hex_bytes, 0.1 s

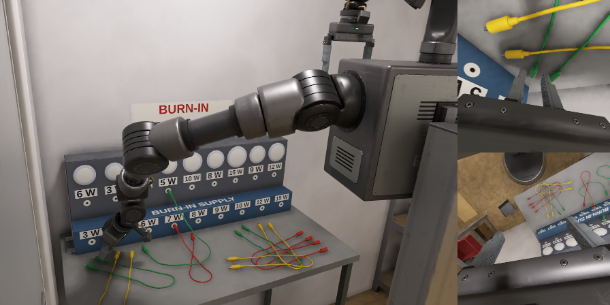R 330 78 1016, 0 100 0, -97 0 -23, 110. L -356 675 962, -48 86 14, -27 0 -96, 28. Base. Camera 712, 2 32 95, 100 -5 0

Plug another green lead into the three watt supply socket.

8008008008008008000007F17F98737EF7FC819BFC800800800
